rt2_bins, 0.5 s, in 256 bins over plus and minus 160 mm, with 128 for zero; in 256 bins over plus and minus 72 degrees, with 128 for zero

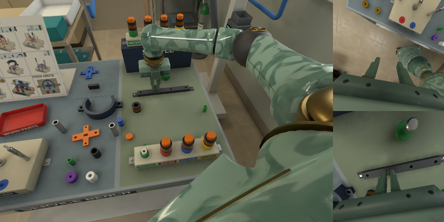R 543 -322 889, 1 0 -100, -50 -87 -1, 10. L 399 366 1082, 0 0 -100, -35 -94 0, 47. Base. Head -39 52. Camera 128 -47 1358, 48 -38 -79, -63 -78 0

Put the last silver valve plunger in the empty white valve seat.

0 101 152 187 127 128 142 255 128 128 128 128 128 128 146 128 128 128 128 128
